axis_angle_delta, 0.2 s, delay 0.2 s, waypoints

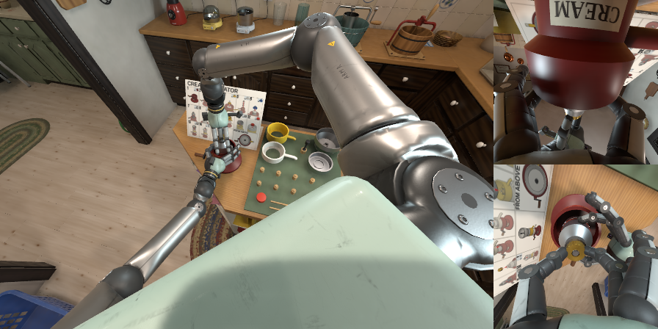R 608 -177 190, 0 0 -100, -94 34 0, 22, tips 0 -21 144, 23 87 140, 0 19 146, -23 90 139. L 602 -171 125, 73 -68 0, 68 73 -1, 62, tips 0 42 145, 23 -77 145, 0 -37 146, -23 -77 145. Base. Head -29 57. Camera 116 -35 739, 47 -26 -84, -48 -88 0

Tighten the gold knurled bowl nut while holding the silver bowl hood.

right position: 0.1 0.0 0.0; rotation: 0.00 0.01 -1.00 43.2; gripper: 0.8; thumb: 0.0 2.3 -1.0; index: 0.0 -0.9 0.5; middle: 0.0 -3.4 -1.8; ring: 0.0 -0.3 0.1
left position: 0.0 0.1 -0.2; rotation: 0.11 -0.19 -0.98 0.5; gripper: 4.8; thumb: 0.0 -2.6 -0.6; index: 0.0 -0.1 0.0; middle: 0.0 3.9 -1.3; ring: 0.0 -0.1 0.0
base: 0.0 0.0 0.1
head: 0.5 0.0
